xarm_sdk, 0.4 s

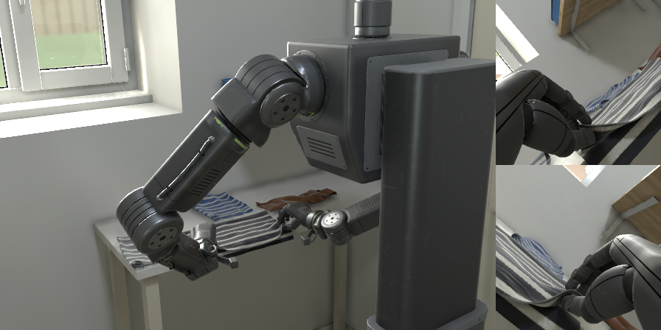R 491 -113 823, 74 8 -67, 66 7 74, 4, tips 13 31 104, 18 48 105, 3 48 105, -11 47 102, -23 49 92. L 491 118 826, 63 -40 -67, -56 36 -74, 4, tips 13 -31 104, 18 -48 106, 4 -48 105, -11 -47 102, -23 -48 92. Base. Camera -655 707 1420, 82 -50 -29, -53 -85 -3
right.set_servo_cartesian([491.4, -113.5, 822.9, 131.9, -0.1, 95.9])
right.set_gripper_position(45)
right.move_thumb(12.9, 30.9, 104.2)
right.move_index(18.0, 47.7, 105.1)
right.move_middle(3.4, 47.9, 104.9)
right.move_ring(-10.7, 46.8, 102.2)
right.move_little(-23.1, 48.6, 91.9)
left.set_servo_cartesian([491.5, 118.5, 825.7, -132.0, 0.1, -122.3])
left.set_gripper_position(39)
left.move_thumb(12.8, -31.3, 104.5)
left.move_index(17.9, -47.5, 105.5)
left.move_middle(3.5, -47.8, 105.5)
left.move_ring(-10.8, -46.9, 102.2)
left.move_little(-23.3, -47.8, 92.0)
base.move(0.0, 0.0, 0.0)

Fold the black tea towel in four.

right.set_servo_cartesian([493.5, -113.5, 825.1, 131.9, 0.0, 95.9])
right.set_gripper_position(198)
right.move_thumb(12.9, 23.6, 104.3)
right.move_index(17.7, 54.5, 105.0)
right.move_middle(3.6, 54.5, 105.1)
right.move_ring(-10.6, 54.8, 102.3)
right.move_little(-23.4, 57.2, 91.7)
left.set_servo_cartesian([493.7, 117.2, 827.8, -132.0, 0.1, -121.8])
left.set_gripper_position(193)
left.move_thumb(12.7, -23.9, 104.5)
left.move_index(17.8, -54.2, 105.2)
left.move_middle(3.5, -54.3, 105.5)
left.move_ring(-10.0, -54.8, 102.4)
left.move_little(-23.8, -56.6, 92.0)
base.move(-0.2, 0.0, 0.0)
